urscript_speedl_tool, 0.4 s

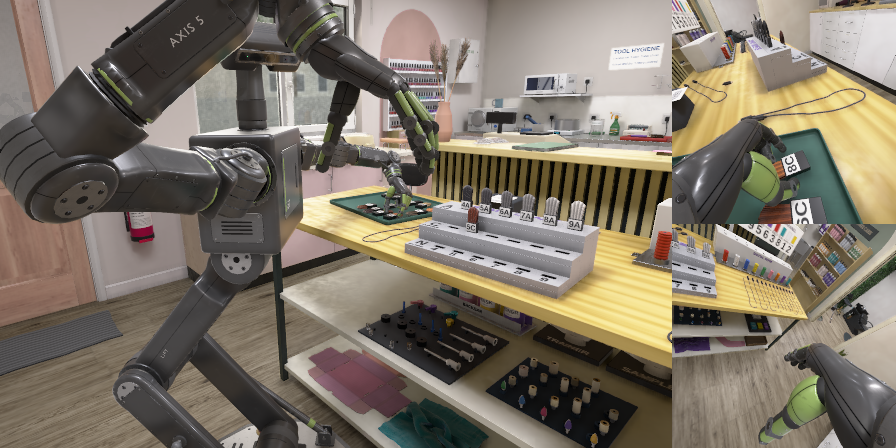R 42 69 488, 0 100 0, 99 0 -10, 96, tips 15 -12 123, 21 106 124, 4 106 125, -13 107 122, -28 104 102. L 200 395 1488, -33 90 -28, -65 0 76, 27, tips 15 -18 124, 15 -76 125, 6 -43 74, -10 -40 66, -21 -39 59. Base. Camera 421, -1 28 96, 100 2 0

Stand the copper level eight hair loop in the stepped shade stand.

speedl(in_tool([0.000, 0.000, 0.000, 0.00, 0.00, 0.00]), a=5) # right
rq_move(0) # right
set_thumb([0.000, 0.000, 0.000]) # right
set_index([0.000, 0.000, 0.000]) # right
set_middle([0.000, 0.000, 0.000]) # right
set_ring([0.000, 0.000, 0.000]) # right
set_little([0.000, 0.000, 0.000]) # right
speedl(in_tool([-0.005, 0.001, 0.011, 0.00, 0.00, 0.00]), a=5) # left
rq_move(209) # left
set_thumb([0.000, -0.017, 0.000]) # left
set_index([0.000, 0.020, 0.000]) # left
set_middle([0.000, 0.000, 0.000]) # left
set_ring([0.000, 0.000, 0.000]) # left
set_little([0.000, 0.000, 0.000]) # left
set_base([0.000, 0.000, 0.000])
